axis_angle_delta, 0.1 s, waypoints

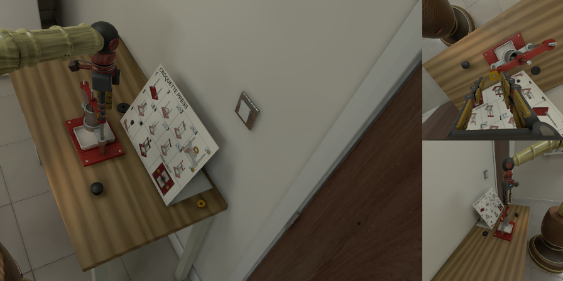R 599 172 1034, -1 0 -100, 57 82 0, 41. Base. Camera 203 -582 1944, 52 40 -75, 77 -61 20

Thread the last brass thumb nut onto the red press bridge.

position: 2.4 -8.0 1.1; rotation: 0.13 -0.01 0.99 15.9
base: 0.0 0.0 0.0
